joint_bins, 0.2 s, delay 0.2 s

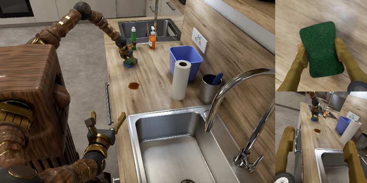R joints 146 55 -1 142 69 -44 1, 329 -129 1151, 28 96 -6, 96 -27 8, 100. L joints 122 47 2 81 -82 -23 -106, 511 585 936, 31 31 -90, 72 -70 0, 50. Torso joints 483. Camera 342 -682 1730, 13 75 -64, 99 -17 0

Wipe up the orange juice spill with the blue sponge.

128 128 128 128 128 128 128 255 127 129 130 126 131 127 124 123 128
